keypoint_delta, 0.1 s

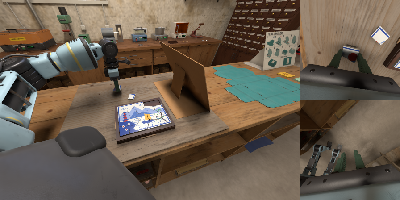R 346 284 -14, 0 100 0, 99 0 -14, 25. L -195 331 498, -2 100 1, 33 2 -95, 46. Base. Head 38 41. Camera 387, 0 66 75, 100 0 0

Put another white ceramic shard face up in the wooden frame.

R500500500 L526484482507500515493501486 B500500500
